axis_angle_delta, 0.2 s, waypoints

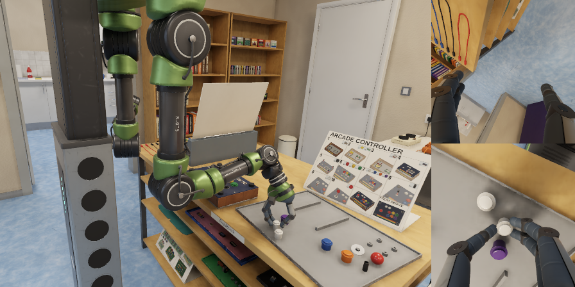R 433 -286 833, 0 0 -100, -42 91 0, 19, tips 0 -18 145, 12 19 147, -12 18 147. L 166 595 941, 16 53 -83, -85 -36 -39, 126, tips 0 75 145, 12 -74 147, -12 -74 147. Base. Camera -236 -837 1366, 55 78 -29, 82 -57 4

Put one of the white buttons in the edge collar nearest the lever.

right position: 0.1 0.8 3.1; gripper: 0.5; thumb: 0.0 1.0 -0.3; index: 0.0 -0.8 -0.3; middle: 0.0 -0.9 -0.3
left position: 0.0 0.1 -0.1
base: 0.0 0.0 0.0
